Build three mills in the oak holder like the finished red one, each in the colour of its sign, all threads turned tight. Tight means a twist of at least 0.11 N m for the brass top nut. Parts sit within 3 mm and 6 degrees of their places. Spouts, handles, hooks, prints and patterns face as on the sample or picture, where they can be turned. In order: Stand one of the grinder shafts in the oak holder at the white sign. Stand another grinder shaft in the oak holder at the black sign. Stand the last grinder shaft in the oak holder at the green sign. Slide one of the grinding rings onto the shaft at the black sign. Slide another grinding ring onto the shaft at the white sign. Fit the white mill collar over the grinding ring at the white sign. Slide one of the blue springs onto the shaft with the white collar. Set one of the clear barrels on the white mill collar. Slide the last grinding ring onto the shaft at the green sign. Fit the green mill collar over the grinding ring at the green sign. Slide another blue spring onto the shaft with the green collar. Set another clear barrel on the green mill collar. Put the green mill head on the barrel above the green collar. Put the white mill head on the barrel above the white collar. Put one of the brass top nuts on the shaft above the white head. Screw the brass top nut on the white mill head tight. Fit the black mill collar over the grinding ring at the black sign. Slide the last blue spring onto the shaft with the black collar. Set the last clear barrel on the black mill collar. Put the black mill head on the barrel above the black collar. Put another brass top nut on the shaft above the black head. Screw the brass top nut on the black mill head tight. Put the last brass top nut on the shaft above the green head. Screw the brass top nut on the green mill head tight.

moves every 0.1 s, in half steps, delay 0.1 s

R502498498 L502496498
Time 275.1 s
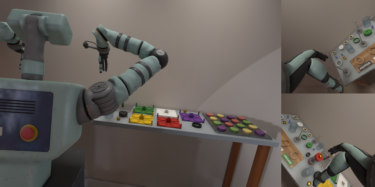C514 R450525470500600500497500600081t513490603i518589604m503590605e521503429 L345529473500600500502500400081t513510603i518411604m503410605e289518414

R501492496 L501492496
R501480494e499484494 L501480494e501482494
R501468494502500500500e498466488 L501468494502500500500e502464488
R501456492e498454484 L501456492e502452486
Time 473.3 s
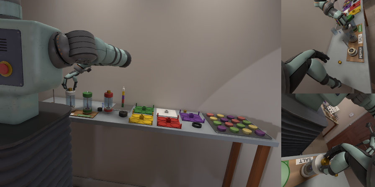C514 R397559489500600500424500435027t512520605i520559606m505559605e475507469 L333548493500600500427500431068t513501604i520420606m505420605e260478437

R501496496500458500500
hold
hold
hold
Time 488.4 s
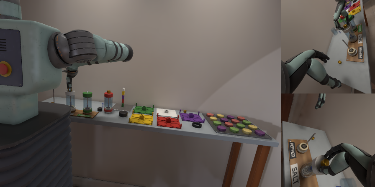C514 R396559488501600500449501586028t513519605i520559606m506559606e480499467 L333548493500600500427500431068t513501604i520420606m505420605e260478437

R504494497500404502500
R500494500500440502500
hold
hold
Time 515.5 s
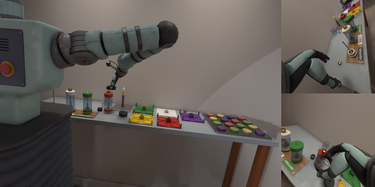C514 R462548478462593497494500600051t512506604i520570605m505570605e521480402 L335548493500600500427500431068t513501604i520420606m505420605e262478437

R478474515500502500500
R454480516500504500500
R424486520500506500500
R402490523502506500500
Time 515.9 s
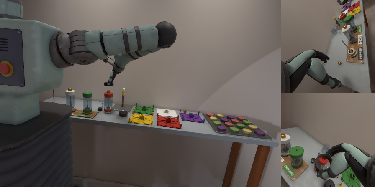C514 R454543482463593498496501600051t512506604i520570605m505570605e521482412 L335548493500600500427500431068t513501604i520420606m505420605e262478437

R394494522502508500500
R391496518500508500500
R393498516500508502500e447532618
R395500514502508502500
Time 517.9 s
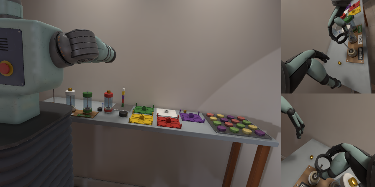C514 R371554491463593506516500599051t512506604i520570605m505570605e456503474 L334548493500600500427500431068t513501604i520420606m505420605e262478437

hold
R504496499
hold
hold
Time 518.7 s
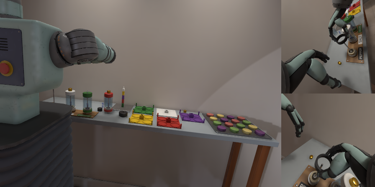C514 R371556491464593507516499599051t512506604i520570605m505570605e456504474 L334548493500600500427500431068t513501604i520420606m505420605e262478437

R502576498
R504586497500500500500
R501584496
R501568496
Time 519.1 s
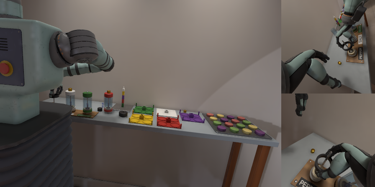C514 R371576491465593507516499599051t512506604i520570605m505570605e454518471 L334548493500600500427500431068t513501604i520420606m505420605e262478437

R501550496e502552484
R504536497e502542486
R502528498
R502524498
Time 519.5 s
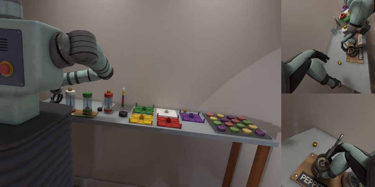C514 R371586491465593507516499599051t512506604i520570605m505569605e454526468 L334548493500600500427500431068t513501604i520420606m505420605e262478437

R502522498t500506500i499497500m501497499
R502510498t500502500i500499500m500499500
Rt500499500i500501500m500501500
Rt500499500m500502500
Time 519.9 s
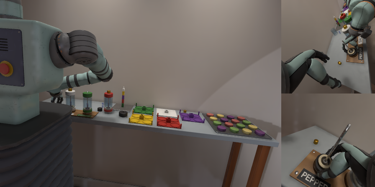C514 R371589491465593507516499599053t512505604i520571605m505571605e454528468 L334548493500600500427500431068t513501604i520420606m505420605e262478437

Rt500498500i500502500m500502500
Rt500497500i500503500m500503500
Rt500494500i500507500m500507500
Ri500508500m500508500
Ri500506500
hold
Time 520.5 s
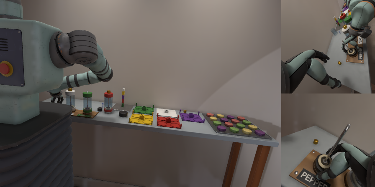C514 R371589491465593507516499599066t512500604i520578605m506578605e454528468 L334548493500600500427500431068t513501604i520420606m505420605e262478437

hold
hold
R502482498 L520500501500504500500t500494500i500505500m500506500
R504464497500496498500 L541506509500510500500t500488500i500510500m500511500
R506444499501492496500 L567512515500514500500t500487500i500511500m500512500
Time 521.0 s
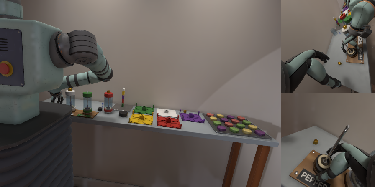C514 R371588491465593507516498599068t512499604i520580605m506580605e454528468 L336549493500600500426500432066t513500604i520421606m505421605e262479439

R512426498501488494500e516444518 L587518521500520500500t500488500i500511500m500512500
R530412496501482492500e533426518 L598520523500522500500t500489500i500511500m500512500
R545406492501480490500e550420514 L602520525502522500500t500490500i500512500m500510500
R563412488501478490500e567422501 L604520525502524500500t500498500i500501500m500501500
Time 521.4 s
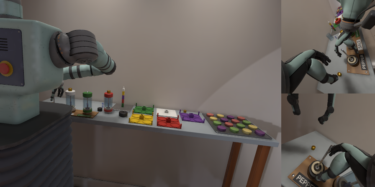C514 R375570491470595504505497600068t512499604i520580605m506580605e462512472 L356554499500600499417500445034t513484605i520436606m505438605e275486462

R579424486503478490500 L604522523502524500500t500494499i500503499m500503499
R589434486503478490500 L604522523502524500500t500498500i500503500m500502500
R597446483500478488500 L604524525502524498500t500499500i500504500m500502500
R601456483500480488500 L602522527502524498500t500496499i500505499m500503499
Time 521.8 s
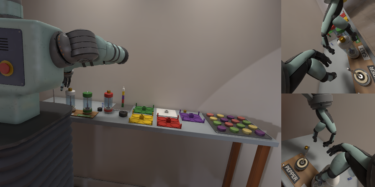C514 R390556489476597502490495599068t512499604i520580605m506580605e477501469 L375559504499600499409499459026t513479604i520440605m505441605e288491474

R605466484501480490500 L602524525502524500500t500499500i500501500m501500500
R607474484501478490500 L602524525502522500500t500496499i500502499m500502499
R609480482500478488500 L602526525502520498500t500501501i500499501m500500501
R609486482500480488500 L600528525502512498500t500499500i500501500m500501500
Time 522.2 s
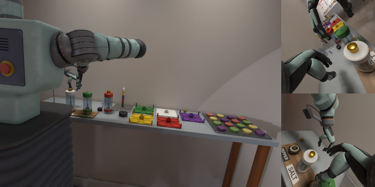C514 R413549486483599500474495596068t512499604i520580605m506580605e499492454 L398565510499600499403499476022t513477604i520444605m506443605e309498485

R607490482501480490500e571462392 L598528525t500502501i500499501m500500501
R605494482501478490500e556462390 L596530526e609536502
R605496484500478488500 L596532526i500499500e614538491
R603498484500480488500 L592534526
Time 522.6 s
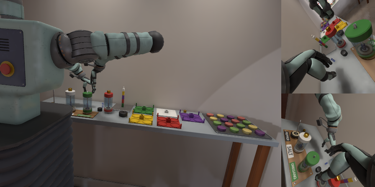C514 R437547482491600499459497591068t512499604i520580605m506580605e515484430 L420572516500600499402500481022t513478605i520443606m506443605e332507487

R593502486503480490500 L582538524
R573502488503484492500 L559534517
R547502492501490494500 L534528510
R522500495 L511516507
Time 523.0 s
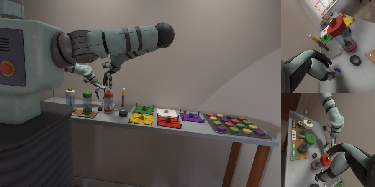C514 R459548479498600500446499584068t512499604i520580605m506580605e521479409 L440581520500600499402500481023t513479605i520443605m505443605e358518480

R502498498499498496500
R496496499
L496496499
L497498496
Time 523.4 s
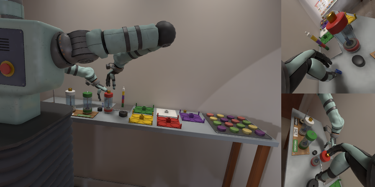C514 R461548479500600500445500583068t512499604i520580605m506580605e521478409 L440583521500600500402500481023t513479605i520443605m505443605e359519479

L498512498
L496526499
L496532499
L498530498500502500500
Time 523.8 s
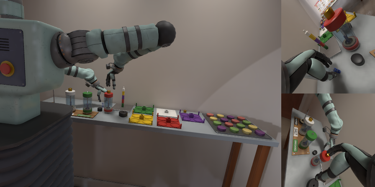C514 R461548479500600500445500583068t512499604i520580605m506580605e521478409 L440586521500600500402500481023t513479605i520443605m505443605e361521478

L497518496
hold
hold
Lt500496500i500503500m500503500
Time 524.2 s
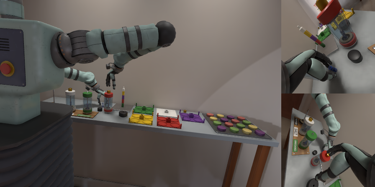C514 R461548479500600500445500583068t512499604i520580605m506580605e521478409 L440591521500600500402500482023t513479605i520443605m505443605e364524475

Lt500494500i500505500m500505500
Lt500494500i500505500m500505500
Lt500494500i500506500m500505500
Lt500495500i500506500m500505500
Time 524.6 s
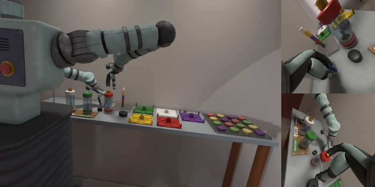C514 R461548479500600500445500583068t512499604i520580605m506580605e521478409 L440591522500600500402500482012t513473605i520448606m505448605e364524475

Lt500495500i500506500m500505500
Lm500506500
Lt500499499i500501499m500506499
Lt500497499i500502499m500504500
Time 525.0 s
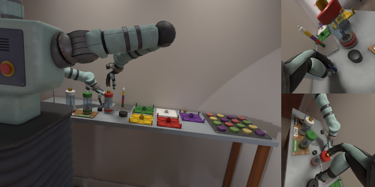C514 R461548479500600500445500583068t512499604i520580605m506580605e521478409 L440591522500600500402500482006t513471605i520451606m505454606e364524475

Lt501493498i499505499m500501499
Li499505499m500499499
hold
hold
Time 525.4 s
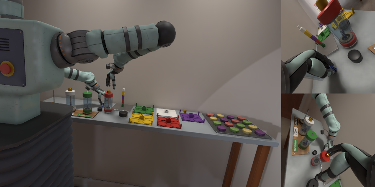C514 R461548479500600500445500583068t512499604i520580605m506580605e521478409 L440591522500600500402500482004t512470605i520451606m506456605e364524475

hold
hold
L494494497
hold
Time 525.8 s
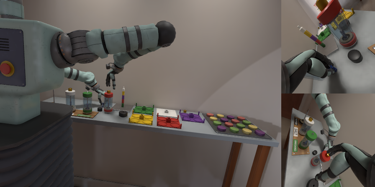C514 R461548479500600500445500583068t512499604i520580605m506580605e521478409 L440590522500600500402500482004t512470605i520451606m506455604e363524475

hold
hold
L497482496500498500500
L493464495500496500500
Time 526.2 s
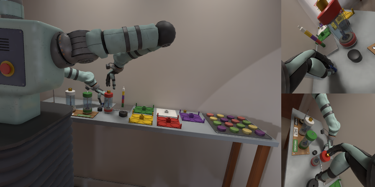C514 R461548479500600500445500583068t512499604i520580605m506580605e521478409 L440589521500600500402500481004t512470605i520451606m506455604e362523476

L472450490502490500500e433456543
L447444479502484500500e406432553
L425442465498478500500
L412438459498474498500
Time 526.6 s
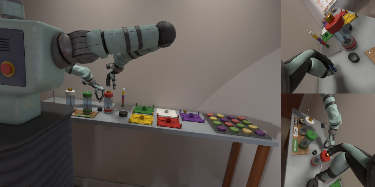C514 R461548479500600500445500583068t512499604i520580605m506580605e521479409 L433580519500600501404500472004t512470605i520451606m506455604e349514484

L408438458498472498500
L407440456498472500500
L408444458498472502500
L408446458498472502500
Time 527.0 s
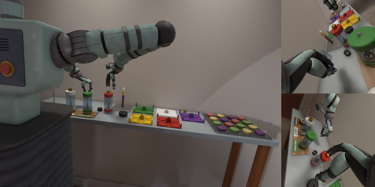C514 R461548479500600500445500583068t512499604i520580605m506580605e521478409 L410566509501600501413501451004t512470605i520451606m506455604e323492487

L406446458498472500500
L406448458498472500500
L404450458498474500500
L404454458498474502500t503494499i499506498m500500501
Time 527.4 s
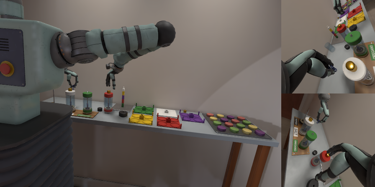C514 R461548479500600500445500583068t512499604i520580605m506580605e521478409 L393556501501600501424501435004t512470605i520451606m506455604e307486484

L406460460498472502500
L412468461498474502500
L432486471500480502500
L455502482500488502500
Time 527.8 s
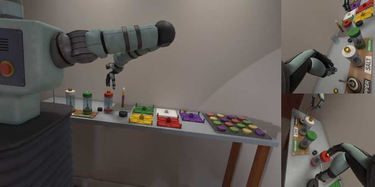C514 R461548479500600500445500583068t512499604i520580605m506580605e521478409 L374549493501600500437501422004t513470605i521451606m506455605e290480474

L477504491498494502500
hold
L500498498
hold
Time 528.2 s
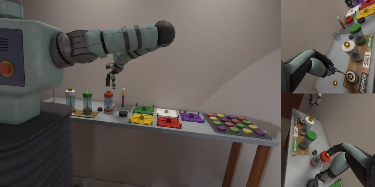C514 R461548479500600500445500583068t512499604i520580605m506580605e521479409 L369550491500600500441500419004t513470605i521451606m506455605e285480470

hold
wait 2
L500500498
hold
hold
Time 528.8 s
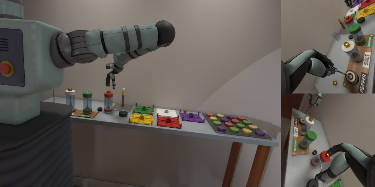C514 R461548479500600500445500583068t512499604i520580605m506580605e521479409 L370550491500600500441500419004t513470605i521451606m506455605e286480471

hold
L496504501496500497500
L494510503493500493500
L494512501
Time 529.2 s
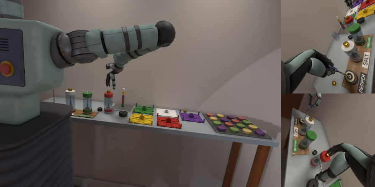C514 R461548479500600500445500583068t512499604i520580605m506580605e521478409 L369551491502600497441499419004t513470605i521451606m506455605e285480470

L498512498498500498500
L500512498
L500510498
L500506498
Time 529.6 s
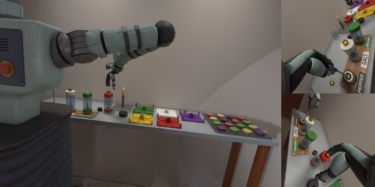C514 R461548479500600500445500583068t512499604i520580605m506580605e521479409 L369554492503600496441498420004t513470605i521451606m506455605e284483470

hold
hold
hold
L498510498495500493500
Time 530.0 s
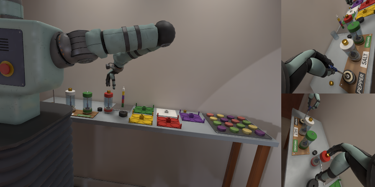C514 R461548479500600500445500583068t512499604i520580605m506580605e521479409 L369555492503600496441498419004t513470605i521451606m506455605e284484471

L496524501490500485500
L494538501485500478500
L494548501482500474500
L494550501482500472500
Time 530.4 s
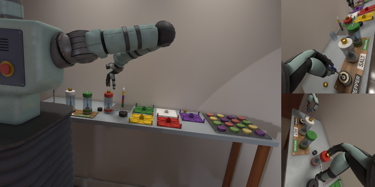C514 R461548479500600500445500583068t512499604i520580605m506580605e521479409 L369562492516598487440499420004t513470605i521451606m506455605e281489469

L494550501484498472500e487536490
L496552499489498481500e493540495
L498552498495500491500
L500542498
